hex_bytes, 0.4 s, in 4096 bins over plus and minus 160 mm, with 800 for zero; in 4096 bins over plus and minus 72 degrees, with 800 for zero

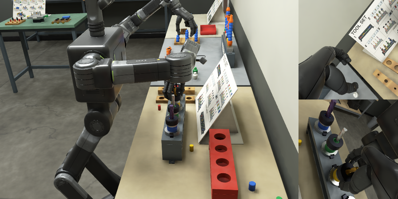R 76 663 1296, -1 100 0, -81 -1 -59, 50, tips 15 14 124, 23 79 125, 6 79 126, -10 41 66, -21 39 60. L 163 491 1686, 0 100 0, -88 0 47, 57, tips 15 -11 124, 24 -83 126, 6 -83 125, -10 -40 66, -22 -40 59. Base. Camera 832, -3 46 89, 100 7 0

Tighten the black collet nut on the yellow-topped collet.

7E58067FC7FC7FC89AAF27FF83E7F88007C28008007C37F48008008008008008007FB800802800800800684800800800800800800800800800800800800800800800800800800
